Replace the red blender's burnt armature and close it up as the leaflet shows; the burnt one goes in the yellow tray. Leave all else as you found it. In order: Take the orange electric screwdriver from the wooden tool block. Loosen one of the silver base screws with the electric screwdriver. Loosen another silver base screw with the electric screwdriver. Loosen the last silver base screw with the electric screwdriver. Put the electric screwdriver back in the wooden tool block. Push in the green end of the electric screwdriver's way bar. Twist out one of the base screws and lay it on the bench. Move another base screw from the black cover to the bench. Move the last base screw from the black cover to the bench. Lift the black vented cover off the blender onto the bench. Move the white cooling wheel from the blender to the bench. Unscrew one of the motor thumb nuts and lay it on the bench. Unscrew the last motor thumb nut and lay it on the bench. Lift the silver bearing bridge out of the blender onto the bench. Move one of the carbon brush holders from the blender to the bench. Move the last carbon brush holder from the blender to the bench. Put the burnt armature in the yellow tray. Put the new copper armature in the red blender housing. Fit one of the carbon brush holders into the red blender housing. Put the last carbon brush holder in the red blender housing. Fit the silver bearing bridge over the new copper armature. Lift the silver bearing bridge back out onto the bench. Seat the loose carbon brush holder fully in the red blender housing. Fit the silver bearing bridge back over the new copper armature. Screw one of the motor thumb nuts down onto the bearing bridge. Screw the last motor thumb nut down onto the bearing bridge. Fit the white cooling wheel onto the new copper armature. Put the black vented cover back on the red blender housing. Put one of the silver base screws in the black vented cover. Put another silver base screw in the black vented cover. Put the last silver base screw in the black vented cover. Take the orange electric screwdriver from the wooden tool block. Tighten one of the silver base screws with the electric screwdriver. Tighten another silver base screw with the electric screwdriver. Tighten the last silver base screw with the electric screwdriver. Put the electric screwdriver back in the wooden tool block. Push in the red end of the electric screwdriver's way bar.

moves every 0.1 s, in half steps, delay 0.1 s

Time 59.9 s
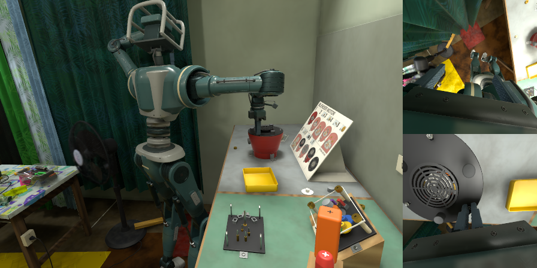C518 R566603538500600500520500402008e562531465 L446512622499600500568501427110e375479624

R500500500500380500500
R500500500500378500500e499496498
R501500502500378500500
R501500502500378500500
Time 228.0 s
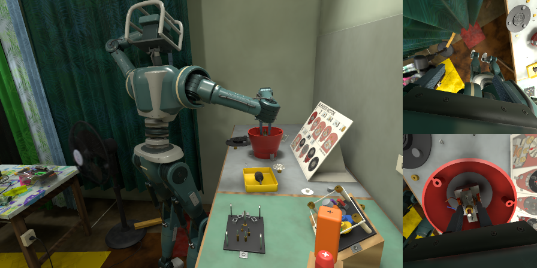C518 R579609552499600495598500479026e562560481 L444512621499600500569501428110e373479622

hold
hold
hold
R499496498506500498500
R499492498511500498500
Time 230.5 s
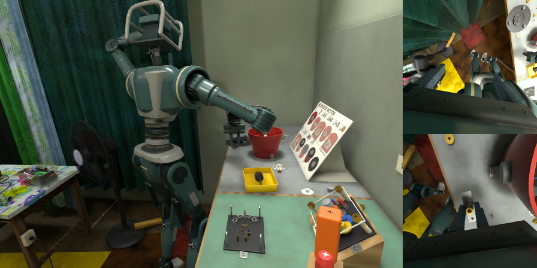C518 R537625546500600500598500479022e556568474 L444512621499600500569501428110e373479622

R496556501
R499538498
R500528500
R500514500
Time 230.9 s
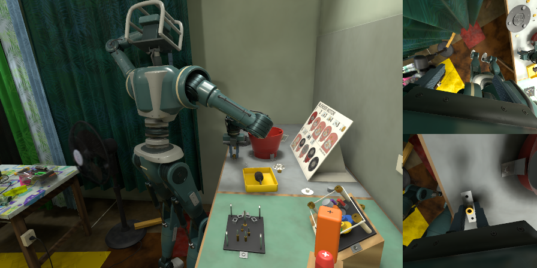C518 R536638546500600500598501478022e553573474 L444512621499600500569501428110e372479622

R500504500
hold
hold
R500500500
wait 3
R500500500500500500510
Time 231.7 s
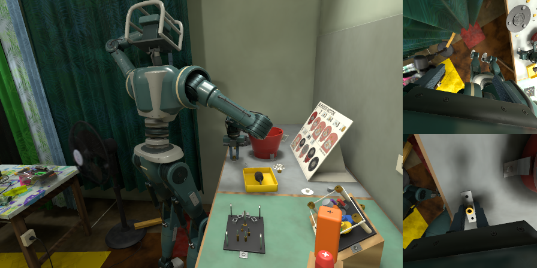C518 R536640546500600500598500478022e553574474 L444512621499600500569501428110e372479622

hold
hold
hold
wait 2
R500480500
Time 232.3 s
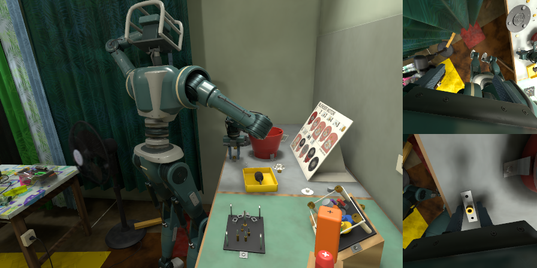C518 R536640546500600500598500478032e553574474 L444512621499600500569501428110e372479622

R500458500
R504432499
R509416499
R516404499
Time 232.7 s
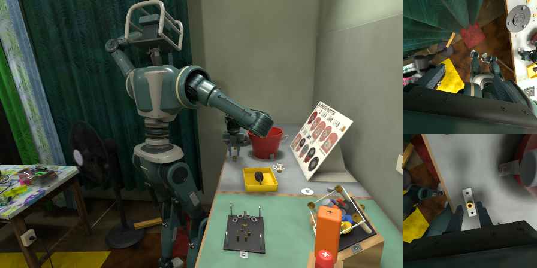C518 R536632546500600501598500478032e554571473 L444512621499600500569501428110e372479622

R526404500499500498492
R540408500
R552416499498498501500
R571430499
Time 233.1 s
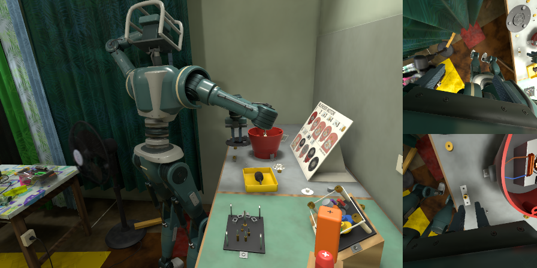C518 R541612546501600501598500478024e558563473 L444512621499600500569501428110e373479622

R585448499
R594466498
R600480499
R600494499
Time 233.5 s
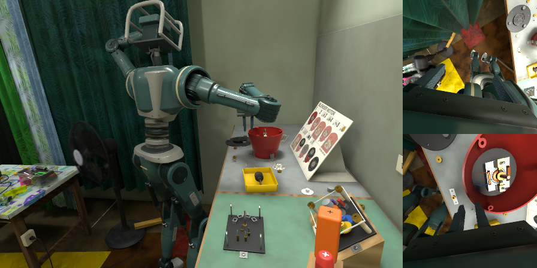C518 R558600546499600500598501479024e560556472 L444512621499600500569501428110e372479622

R593506499499500498500
R564522499
R533536500
R510530501
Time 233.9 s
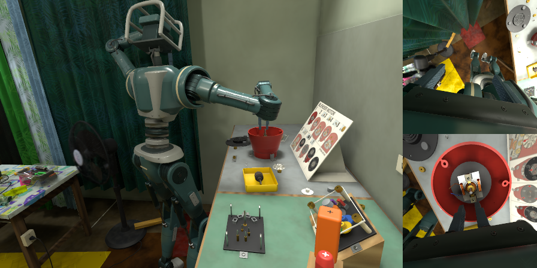C518 R576601545499600500598501479024e561555473 L444512621499600500569501428110e372479622

hold
hold
hold
R499518498
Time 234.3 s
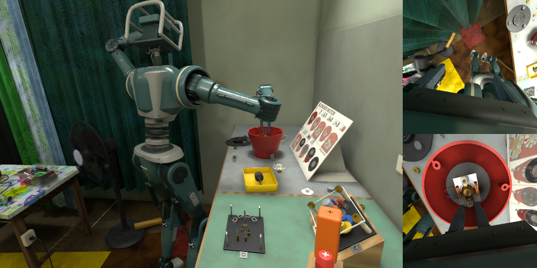C518 R578604545500600500598500479024e561556473 L444512621499600500569501428110e372479622

R501536497
R502538499500502500500
R500528500
R498516501
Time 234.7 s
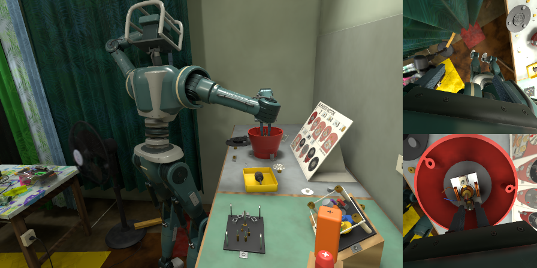C518 R578610545500600500598500478024e560558472 L444512621499600500569501428110e372479622

hold
hold
R500500500502500499485
hold
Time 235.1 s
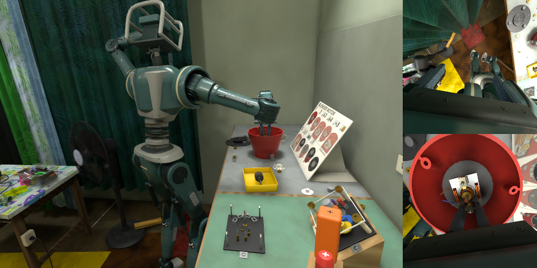C518 R578612545500600500598500478024e560558472 L444512621499600500569501428110e372479622

R500500500500500500500
hold
hold
hold
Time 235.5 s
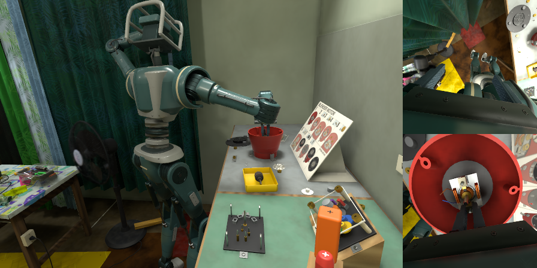C518 R578612545500600500598500478014e560558472 L444512621499600500569501428110e373479622

R500502500
R500506500
R500510500
R500510500
R500500500
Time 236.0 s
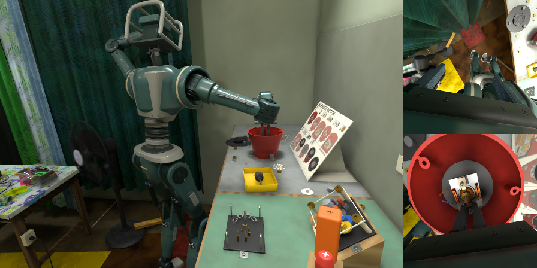C518 R578613545500600500598500478014e560559472 L444512621499600500569501428110e372479622

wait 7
R500502500
R498504501
hold
hold
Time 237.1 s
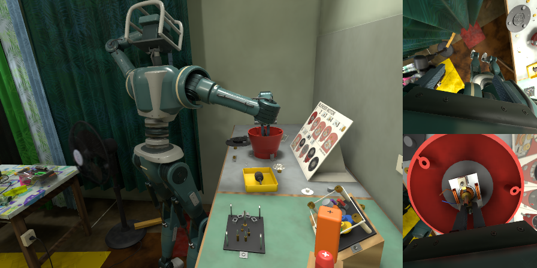C518 R578613545500600500598500478014e560559472 L444512621499600500569501428110e373479622

R499504498
hold
R501504497
R502504499
R503502501
R501504502
hold
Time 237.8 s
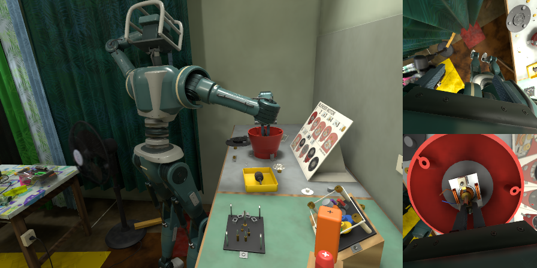C518 R578613545500600500598500478014e560559472 L444512621499600500569501428110e372479622

R498502501
R496502501
R497504499
hold
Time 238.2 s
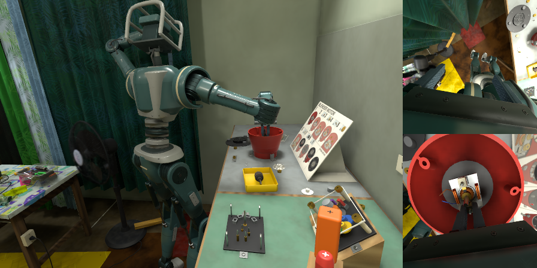C518 R578613545501600500598499478014e560559472 L444512621499600500569501428110e372479622

hold
R500502500
hold
R500504500
hold
R498502501
R497502499
R497504499
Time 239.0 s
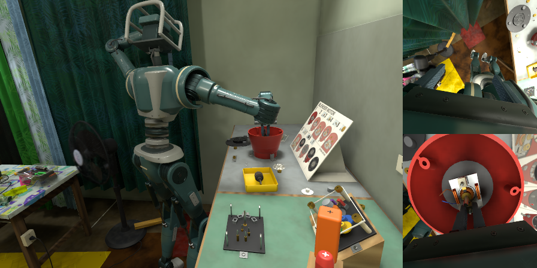C518 R578613545500600500598500478014e560559472 L444512621499600500569501428110e372479622

hold
R498502497
R501504497
hold
R502502499
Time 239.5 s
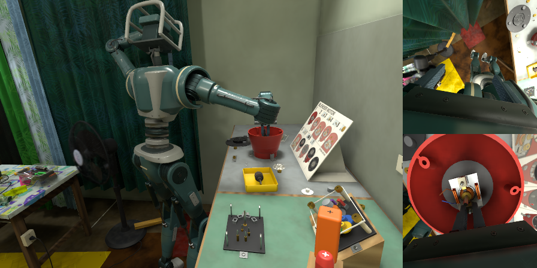C518 R578613545500600500598500478014e560558472 L444512621499600500569501428110e372479622

R503502501
R504504502
R502504503
R499502503
R497502502
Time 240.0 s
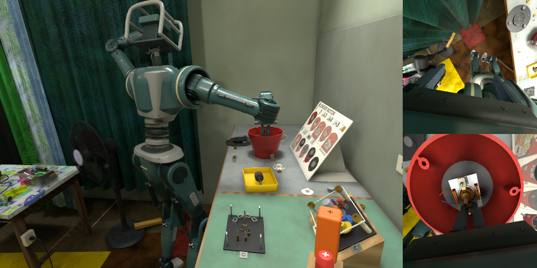C518 R578613545500600500598500478014e560559472 L444512621500600500569501428110e372479622

hold
R497502499
hold
R500502500
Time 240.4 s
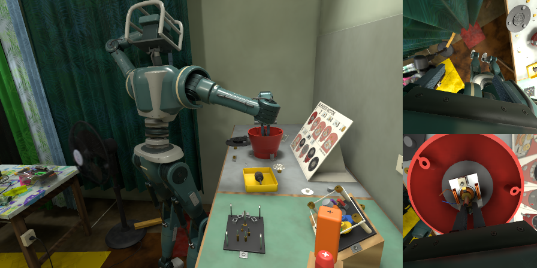C518 R578613545501600500598499478014e560559472 L444512621499600500569501428110e373479622

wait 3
R500504500
hold
R500502500
hold
R498504501
hold
R497502499
hold
R498502497
R499504496500498500500
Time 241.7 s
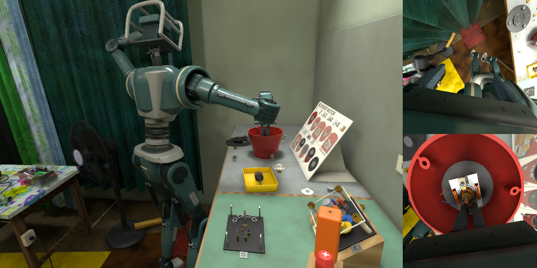C518 R578613545501600500598499478014e560559472 L444512621499600500569501428110e373479622

hold
R501502497
R503502498
R504504499
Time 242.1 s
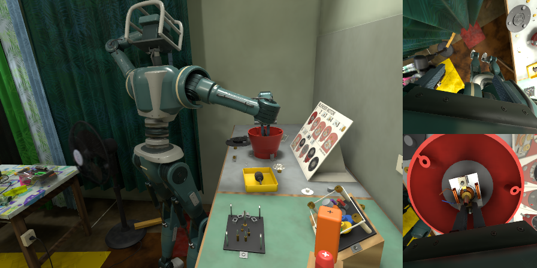C518 R578613545501600500598499479014e560558472 L444512621499600500569501428110e372479622

R506504501
R502502503
R502502503500500500500
R501502504
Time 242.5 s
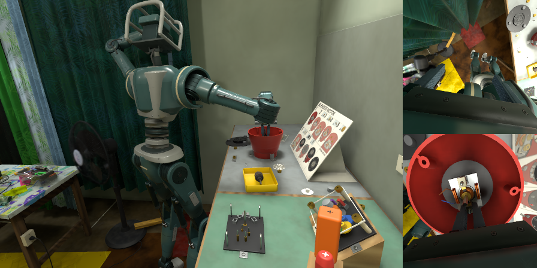C518 R578613545500600500598500479014e560559472 L444512621500600500569501428110e372479622

R498502504
hold
R497502502500498500500
R497502499
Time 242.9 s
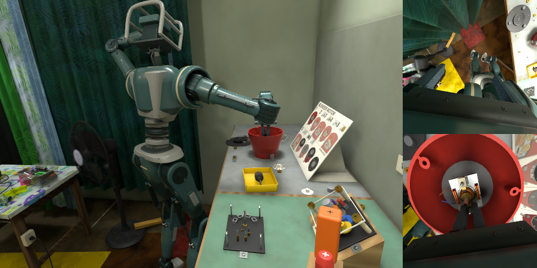C518 R578613545500600500598500479014e560559472 L444512621499600500569501428110e373479622

R499502498
hold
R502502499
hold
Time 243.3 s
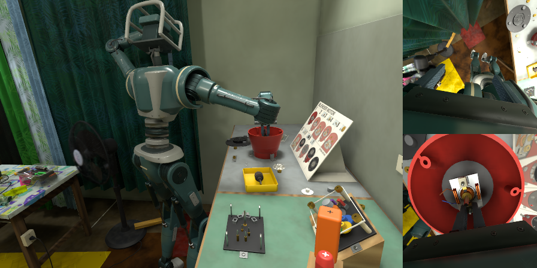C518 R578613545501600500598500480014e560558472 L444512621499600500569501428110e372479622

hold
R500502500500500500510
hold
R502502499
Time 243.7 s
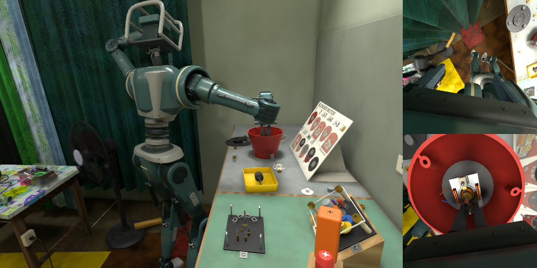C518 R578613545500600500598500480022e560559472 L444512621499600500569501428110e372479622

hold
hold
hold
R500470500
R493442500
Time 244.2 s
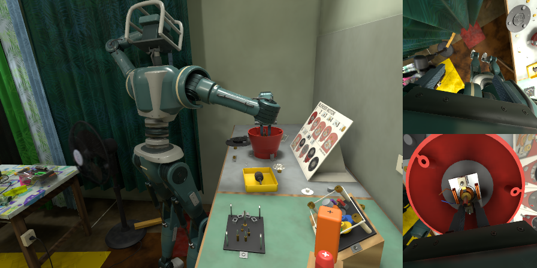C518 R578613545500600500598500480024e560559472 L444512621499600500569501428110e373479622

R464434500
R429446501500500500508
R403472502
R390496501
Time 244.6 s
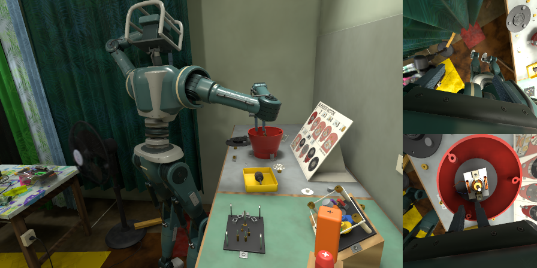C518 R568600545501600501598499480029e560555471 L444512621499600500569501428110e373479622

R390522501498502501500
R394540503
R411564504
R429584501
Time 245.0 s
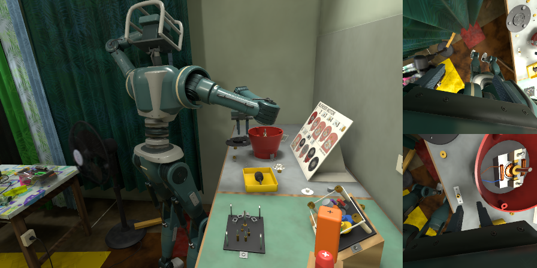C518 R546606546501600500598499479032e560559472 L444512621499600500569501428110e373479622

R451600501
R469604501501502502500
R484592501
R493572500
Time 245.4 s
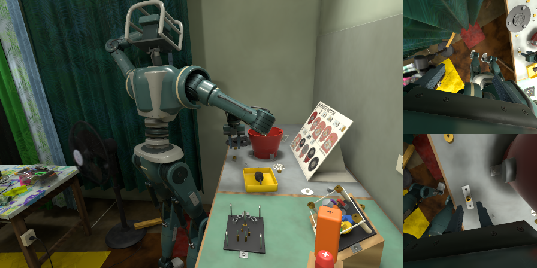C518 R537627546500600500598500478032e556569474 L444512621499600500569501428110e373479622

R497540499
R500514500
hold
hold
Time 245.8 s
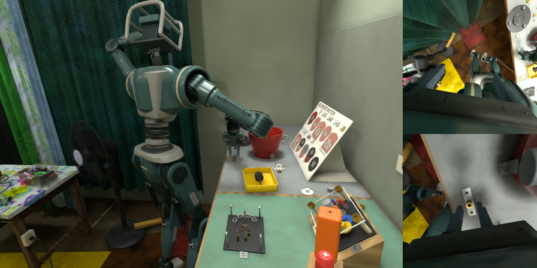C518 R536634546500600500598500478032e554572473 L444512621499600500569501428110e372479622

R500514500
R500528500
R498530501
R500522500
hold
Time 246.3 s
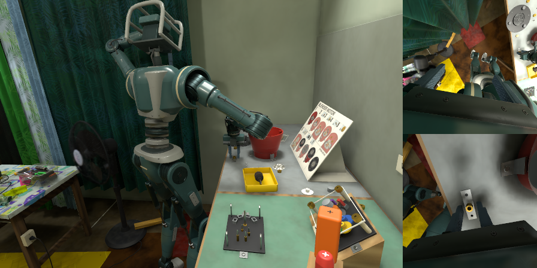C518 R536638546500600500598500478032e553574474 L444512621499600500569501428110e372479622

R500504500
hold
R500500500500502500486
hold
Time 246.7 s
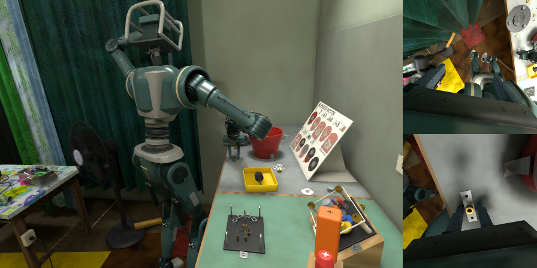C518 R536640546500600500598500478032e552574474 L444512621499600500569501428110e372479622

hold
hold
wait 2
R500476500
R503450501
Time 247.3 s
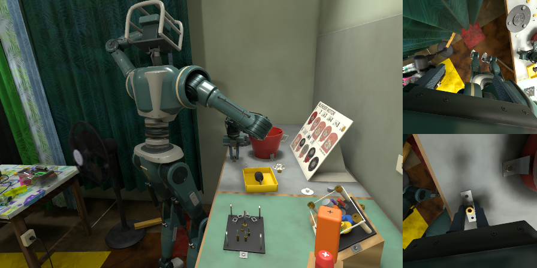C518 R536640546500600500597500477022e552574474 L444512621499600500569501428110e372479622

R506424501500498500500
R510410501
R520402501
R529404505
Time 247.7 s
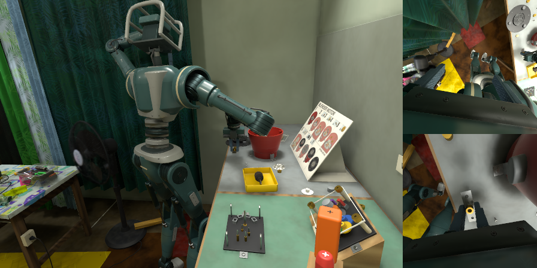C518 R537625546500600500598500478022e555569473 L444512621499600500569501428110e372479622

R542410506
R555418507
R572432510
R585446513
